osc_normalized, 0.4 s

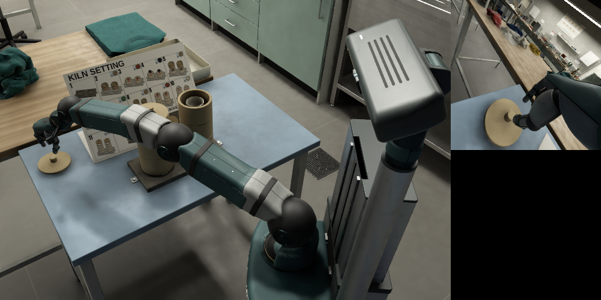R 812 -329 78, 13 -6 -99, 90 -42 14, 19, tips 15 23 124, 16 71 125, 7 43 74. Base. Camera 156 680 1006, 7 -75 -66, -100 -9 0

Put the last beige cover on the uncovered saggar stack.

[0.001, 0.001, -0.017, 0.000, 0.000, 0.000, 0.59, 0.000, 0.000, 0.000, 0.000, 0.000, 0.000, 0.000, 0.000, 0.000, 0.000, 0.000, 0.000]
